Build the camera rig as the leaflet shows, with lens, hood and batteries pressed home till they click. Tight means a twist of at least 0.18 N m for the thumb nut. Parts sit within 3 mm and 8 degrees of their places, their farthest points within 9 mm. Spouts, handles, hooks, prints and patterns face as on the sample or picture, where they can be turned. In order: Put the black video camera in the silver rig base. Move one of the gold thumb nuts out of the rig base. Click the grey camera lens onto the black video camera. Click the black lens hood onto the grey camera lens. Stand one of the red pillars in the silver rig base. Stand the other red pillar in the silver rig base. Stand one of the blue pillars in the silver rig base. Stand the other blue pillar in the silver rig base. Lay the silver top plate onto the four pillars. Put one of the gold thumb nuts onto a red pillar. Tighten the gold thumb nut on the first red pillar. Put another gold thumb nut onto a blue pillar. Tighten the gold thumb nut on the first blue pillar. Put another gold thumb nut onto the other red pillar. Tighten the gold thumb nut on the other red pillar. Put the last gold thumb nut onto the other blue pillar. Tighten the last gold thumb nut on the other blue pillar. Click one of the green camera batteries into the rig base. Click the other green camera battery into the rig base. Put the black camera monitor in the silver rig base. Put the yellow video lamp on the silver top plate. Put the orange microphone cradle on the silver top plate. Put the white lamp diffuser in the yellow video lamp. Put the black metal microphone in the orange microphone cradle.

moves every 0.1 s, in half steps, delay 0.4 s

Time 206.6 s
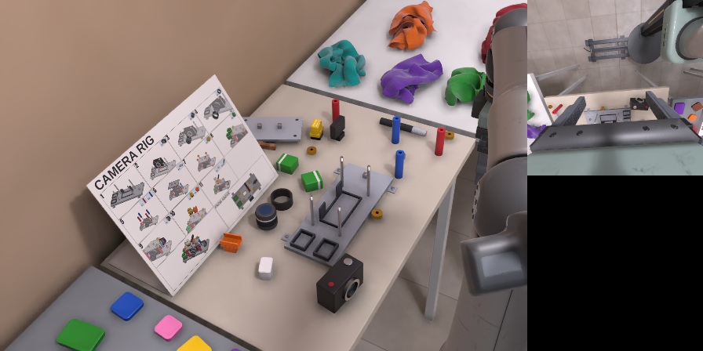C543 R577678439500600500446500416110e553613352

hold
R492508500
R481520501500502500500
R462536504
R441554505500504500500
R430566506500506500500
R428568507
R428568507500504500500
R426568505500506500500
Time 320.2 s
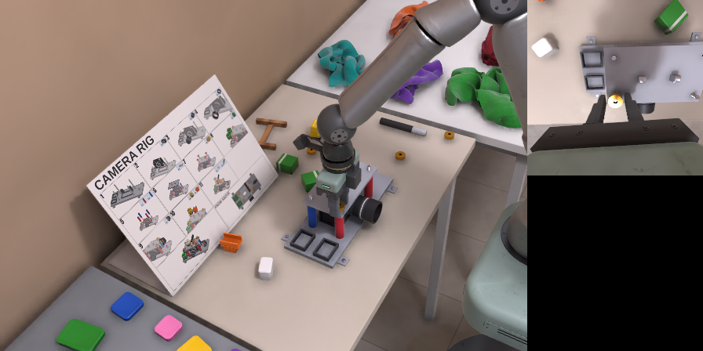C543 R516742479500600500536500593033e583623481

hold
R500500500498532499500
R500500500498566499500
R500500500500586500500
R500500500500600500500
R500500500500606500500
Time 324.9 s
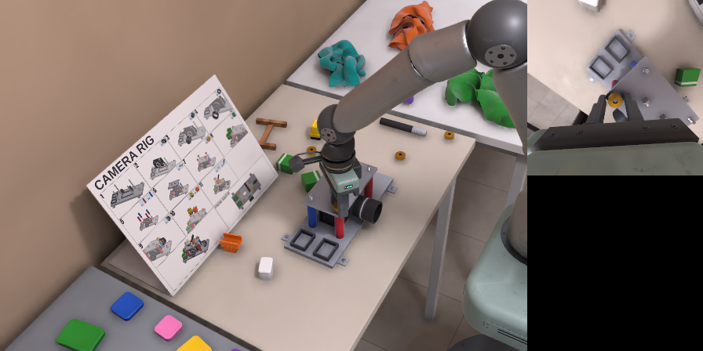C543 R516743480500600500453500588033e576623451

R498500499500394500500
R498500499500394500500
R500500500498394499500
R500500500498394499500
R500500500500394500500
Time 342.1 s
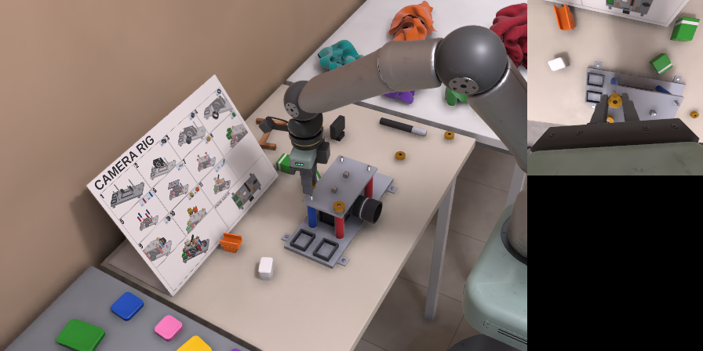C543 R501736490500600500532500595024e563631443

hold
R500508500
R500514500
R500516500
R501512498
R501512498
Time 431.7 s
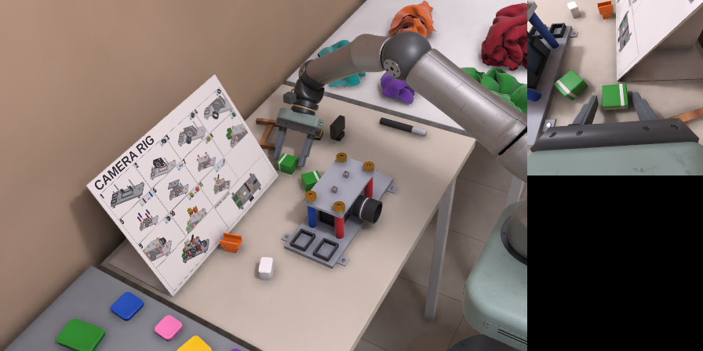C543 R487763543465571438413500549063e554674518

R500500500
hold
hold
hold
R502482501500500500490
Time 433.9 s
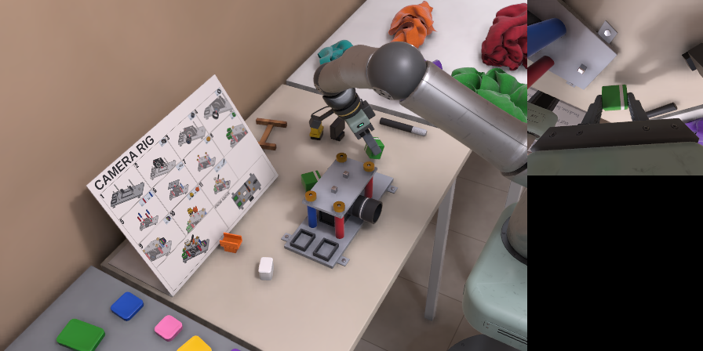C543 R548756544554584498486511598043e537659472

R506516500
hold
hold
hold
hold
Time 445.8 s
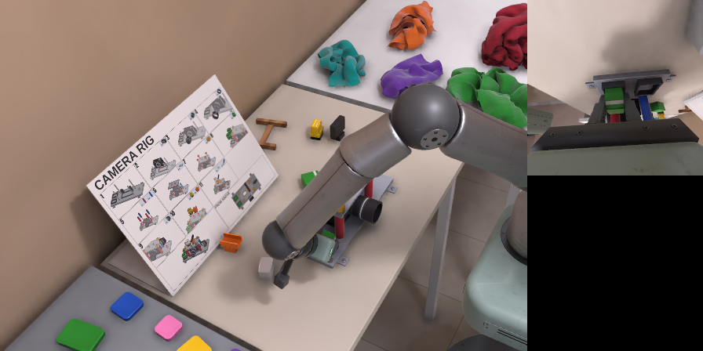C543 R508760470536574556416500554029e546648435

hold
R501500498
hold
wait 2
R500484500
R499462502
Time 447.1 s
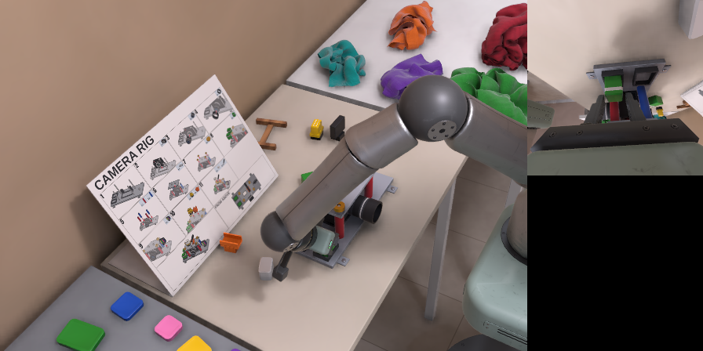C543 R508749471536574556416500554038e552641437

R482492551478470504500
R478506552474466505500
R477512554471464507500
R477516556471464507500
R475518568471466507500
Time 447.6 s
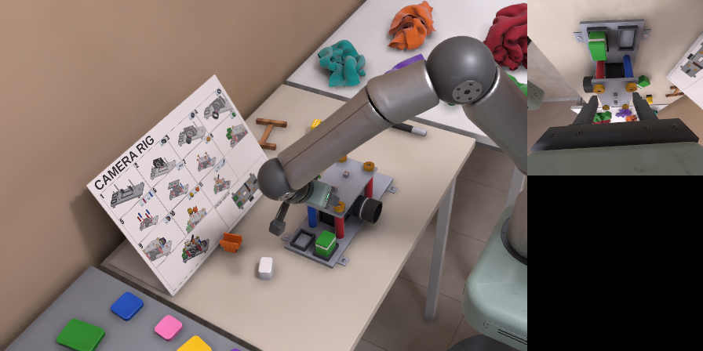C543 R505733483529579553410503544063e561632446

R473522578468468504500
R482530582466468503500
R494536581468468504500
R512542576468468504500
R525550569468468504500
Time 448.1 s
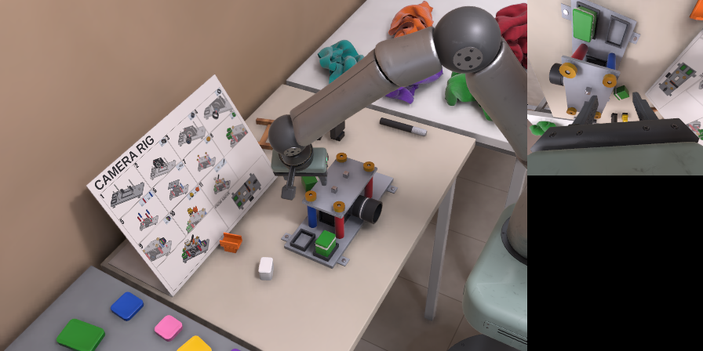C543 R498737500509593536401506511063e563630462

R528552555472472503500
R521550539481480503500
R511542520489490501500
R504530507
R502514501
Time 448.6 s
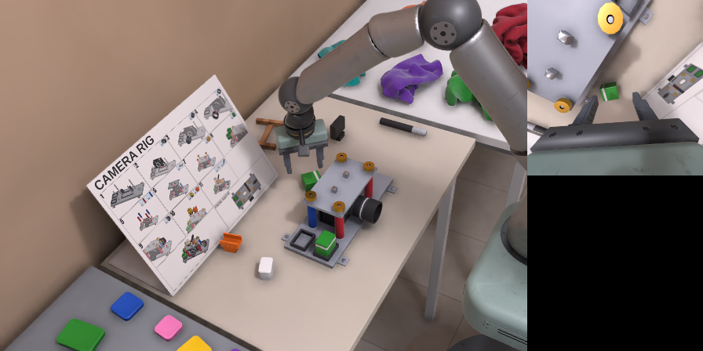C543 R500748521501600507402502480063e564636487

R500504500
hold
hold
hold
R500514500
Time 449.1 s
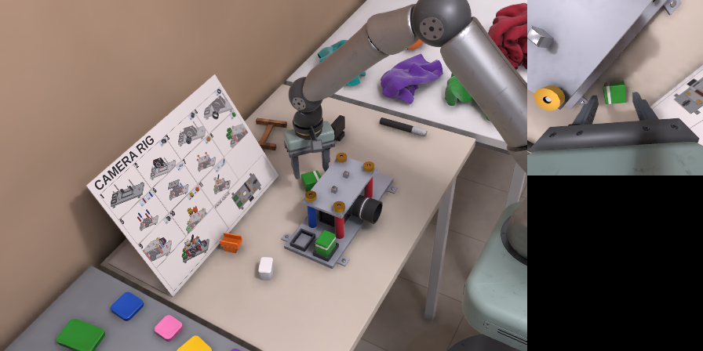C543 R502756525500600500404500473063e563639492

R500530500
R500530500e492514514
R500522500
R502514501
R502510501
hold
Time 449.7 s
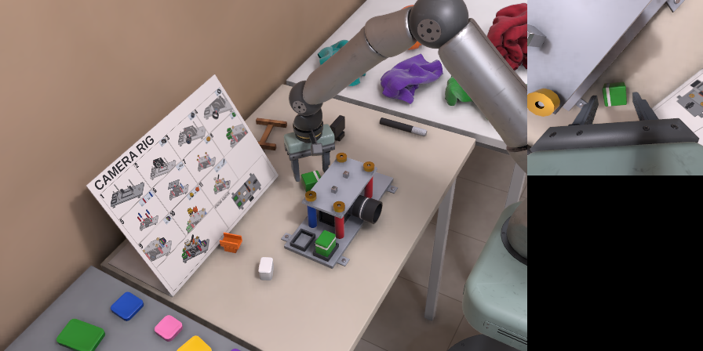C543 R502761525500600500404500473063e561642494

hold
R500500500500500500474
hold
hold
hold
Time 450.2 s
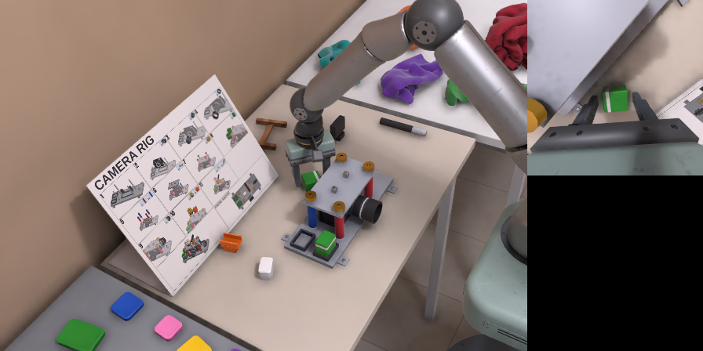C543 R502763525500600500404500474063e561643495

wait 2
R500482500500500500490
R500468506500502500500
R503470528500514500500
R502482552500526500500
R502492567500532500500
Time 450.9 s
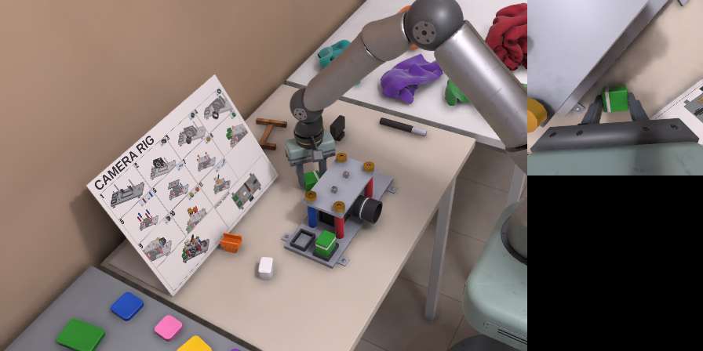C543 R502763525500600500404500474044e561642495

R503496571500536500500
R505496572500536500500
R505496572502534501500
R503502565502532501500
R503508557500530500500
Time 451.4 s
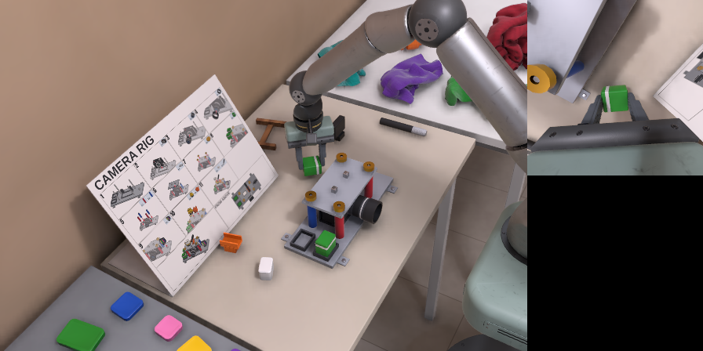C543 R503757537500600500400500494043e562644498

R503514536500518500500
R500518515
R499512504
hold
R500500500
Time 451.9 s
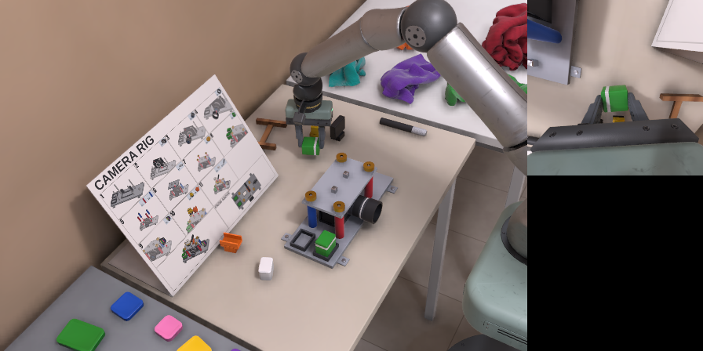C543 R503758554500600500403500524043e560650504

hold
hold
hold
R501508498
R501516498
R501516498
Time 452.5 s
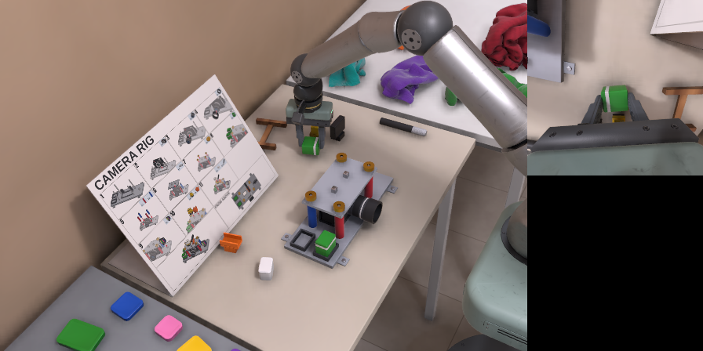C543 R503760555500600500403500525043e559651505

R500510500
R500504500
R500502500
hold
hold
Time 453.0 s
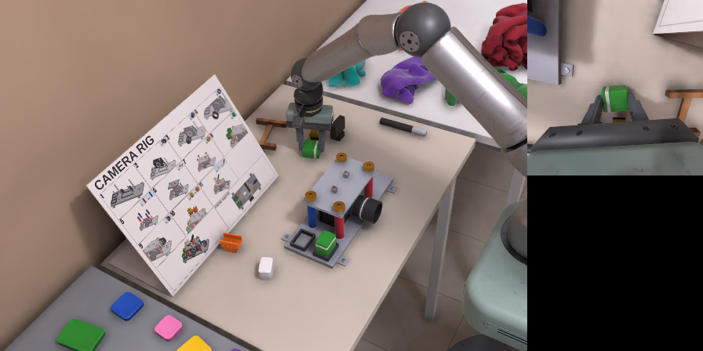C543 R503763555500600500403500524043e558653506

R500502500500500500510
R500502500500500500509
hold
hold
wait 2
R500482500
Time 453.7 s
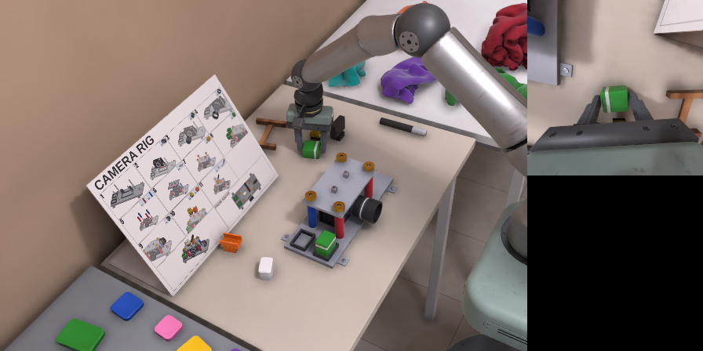C543 R503764555500600500403500524052e558653506

R502466501502498501500
R506456500511480507500
R513454499523458515500
R518448501532442519500
R521450499538432521507
R515460498540428521500
R507474496540428521500
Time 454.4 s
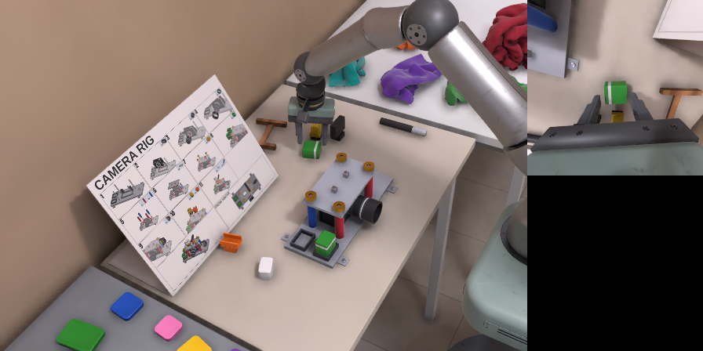C543 R505755555493599509401493508052e564644501

R501506496539426523500
R499534496537428523500
R505542497536432520500
R511540497534438520500e564542584
R514532495528448518500e557542572
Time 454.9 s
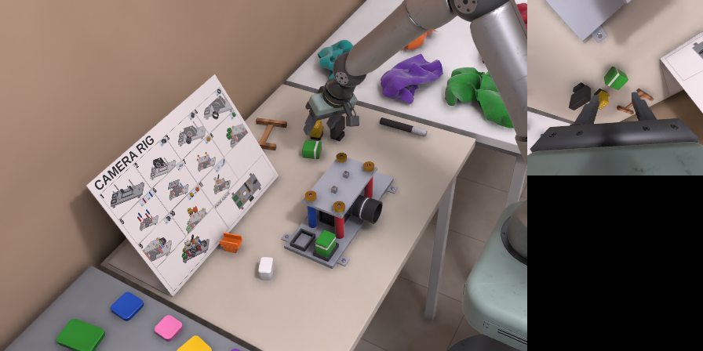C543 R508747554459587528422483439059e583632501

R510526494521458516500e548540559
R509516498514472510500e535530541
R506510500509484506500e520518524
Re509510511
R500504500
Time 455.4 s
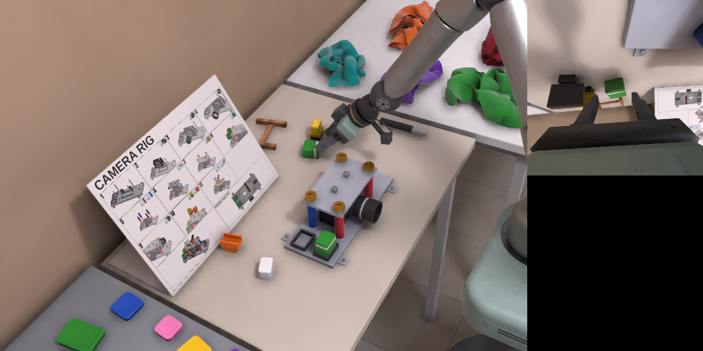C543 R511757553431569521468497405059e598642520

hold
hold
hold
R493510502
R486518505501500498500
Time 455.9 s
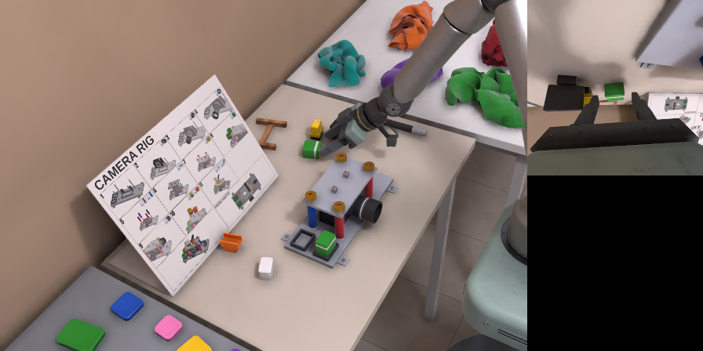C543 R511758553428567518475500403059e601644524

R478524506
R473526507
R478520506
R487510503
R493506502
R495504503
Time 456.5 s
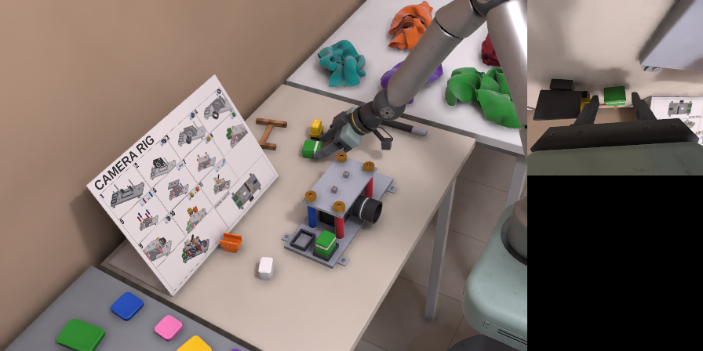C543 R507763554428567518475500403059e596648526

hold
hold
R500502500500500500473
hold
R500500500
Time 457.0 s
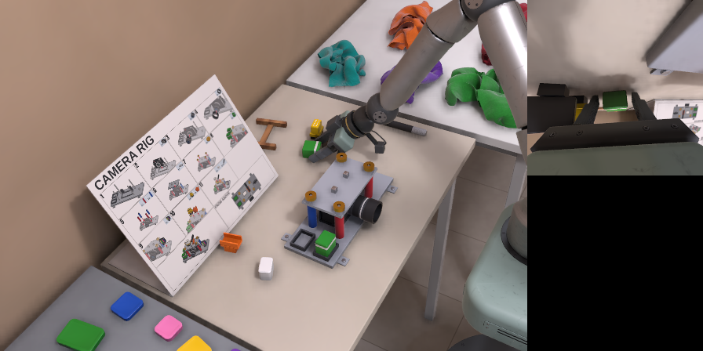C543 R505765555428567519475500403059e593650527

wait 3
R500482500500500500490
R501460498
R503440488495502488500
R504426476488504476500
R505420468486506469500
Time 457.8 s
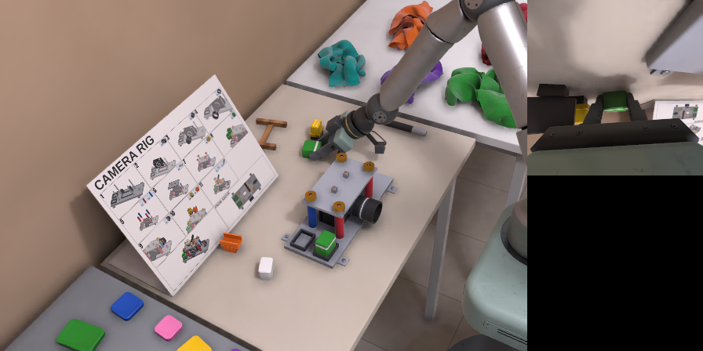C543 R505765555428567519475500403040e594649526

R507420467485506465500
R506424462483506464500
R505428458483506464500
R501438451483506464500
R497448443483506464500
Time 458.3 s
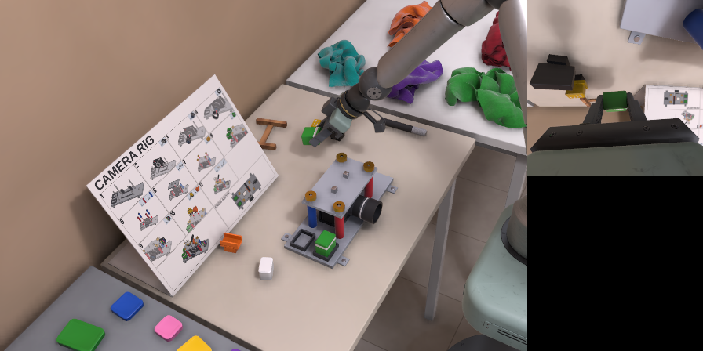C543 R506746549443581515471497404040e604638518

R493460436483506462500
R488472428481506462500
R484486421481506464500
R483496417483506464500
R480502414483506462500
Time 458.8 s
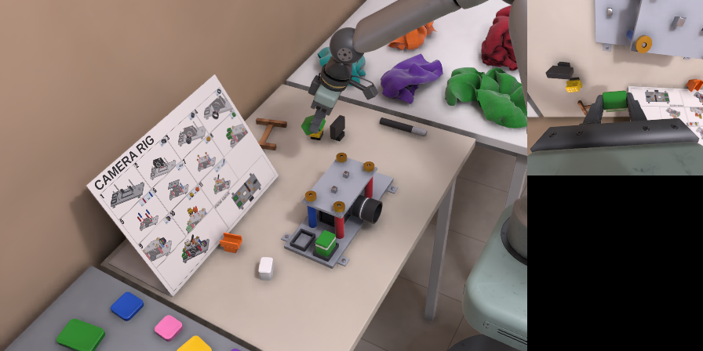C543 R507729536475597504464494407040e599633510

R479504409483506462500
R479506409483506464500e423542500
R477506409483506464500e421548499
R477506409483506464500e419550492
R477504409483506464500e421554485
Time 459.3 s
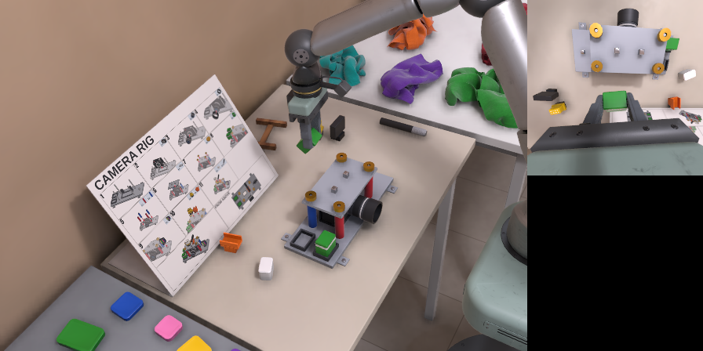C543 R503726513510599488456494410040e579639508

R481506412485506465500e422558481
R483514419485506465500
R492534440487504472500
R499556465491504481500
R502564486494502490500
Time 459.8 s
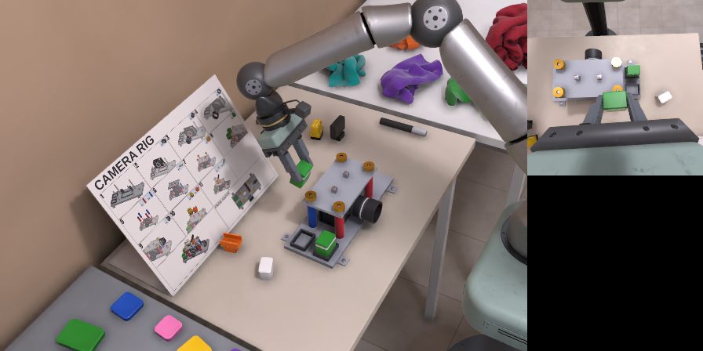C543 R497727488542587472449497414040e557653505

R499566496
R500566500
R499564502e489534511
R500550500
R500532500
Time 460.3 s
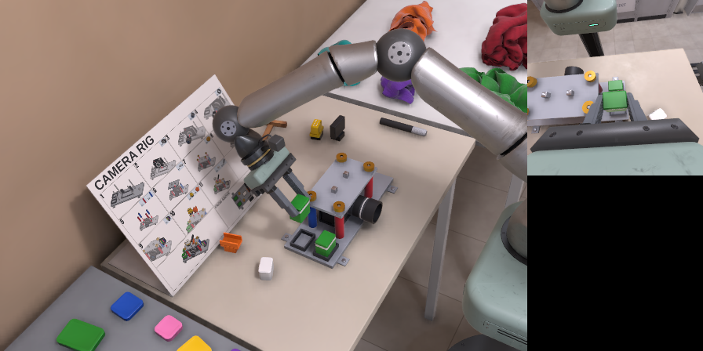C543 R496740476557574464446500416040e547667504

R500514500
R500504500
hold
hold
hold
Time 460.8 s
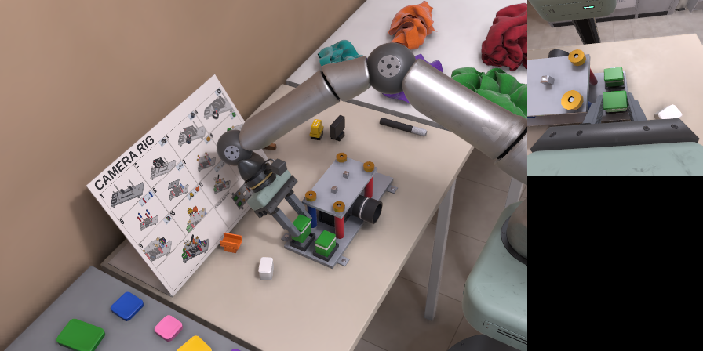C543 R496753476557574464446500416040e544673505

R500506500
R500514500498500499500
R500516500
R500514500
R498520501
R498526499
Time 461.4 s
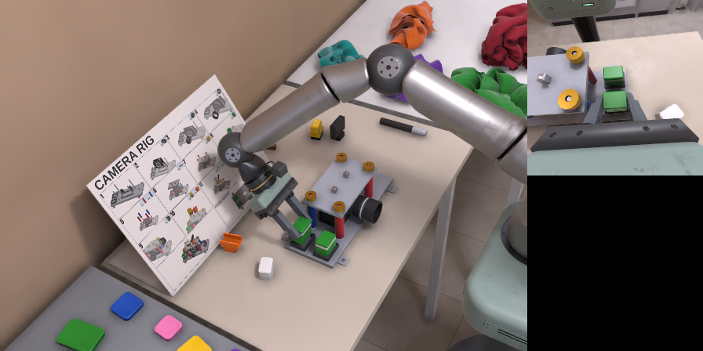C543 R496755476557574464446500416040e544674505

R498530501
R498536501
R498538499
R498538501503502503500
R498538501
